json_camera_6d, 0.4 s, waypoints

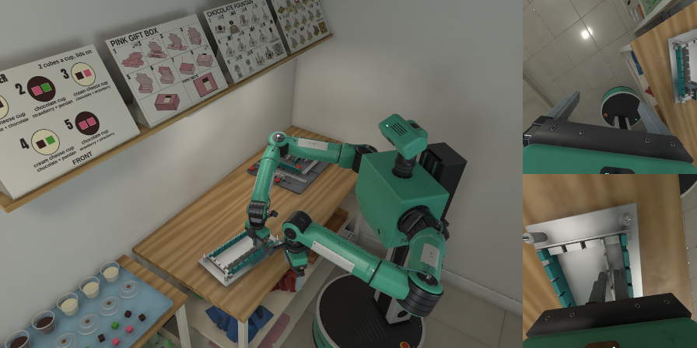R -19 318 1751, -1 81 59, 70 43 -57, 15. L 102 321 1278, -2 81 59, -25 -58 78, 110. Base. Camera 1329, 2 -81 -59
{"right": {"position": [-0.019, 0.318, 1.751], "rotation": [0.716, -0.408, 0.566, 0.698, 0.430, -0.573], "gripper": 0.015}, "left": {"position": [0.102, 0.321, 1.278], "rotation": [-0.969, 0.132, -0.211, -0.248, -0.576, 0.779], "gripper": 0.110}, "base": [0.000, 0.000, 0.000]}

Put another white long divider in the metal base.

{"right": {"position": [-0.018, 0.293, 1.737], "rotation": [0.717, -0.407, 0.566, 0.697, 0.430, -0.573], "gripper": 0.015}, "left": {"position": [0.102, 0.321, 1.278], "rotation": [-0.969, 0.131, -0.212, -0.248, -0.575, 0.779], "gripper": 0.110}, "base": [0.000, 0.000, 0.000]}
